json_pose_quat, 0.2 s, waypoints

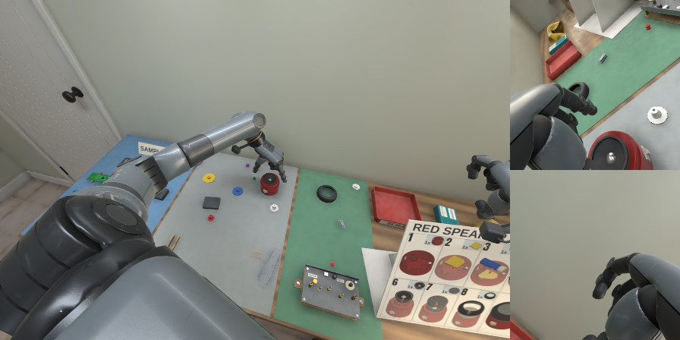R 591 -180 1164, 49 0 -87, 82 34 46, 26, tips 17 17 108, 27 75 109, 6 44 74, -13 40 67. L 576 299 915, -1 -1 -100, -29 96 0, 71, tips 17 13 122, 29 -106 124, 6 -44 76, -13 -40 66. Base. Camera 115 45 1516, 55 38 -74, 57 -82 0
{"right": {"position": [0.591, -0.180, 1.164], "rotation": [0.207, 0.554, 0.793, 0.147], "gripper": 0.026, "thumb": [0.017, 0.017, 0.108], "index": [0.027, 0.075, 0.109], "middle": [0.006, 0.044, 0.074], "ring": [-0.013, 0.040, 0.067]}, "left": {"position": [0.576, 0.299, 0.915], "rotation": [0.007, 0.148, -0.989, 0.003], "gripper": 0.071, "thumb": [0.017, 0.013, 0.122], "index": [0.029, -0.106, 0.124], "middle": [0.006, -0.044, 0.076], "ring": [-0.013, -0.040, 0.066]}, "base": [0.000, 0.000, 0.000]}

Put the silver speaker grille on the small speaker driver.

{"right": {"index": [0.026, 0.075, 0.109], "middle": [0.006, 0.044, 0.075], "ring": [-0.013, 0.040, 0.066]}, "left": {"position": [0.572, 0.320, 0.921], "rotation": [0.007, 0.204, -0.979, 0.004], "gripper": 0.057, "thumb": [0.017, -0.002, 0.124], "index": [0.029, -0.097, 0.126], "middle": [0.006, -0.043, 0.076]}, "base": [0.000, 0.000, -0.001]}
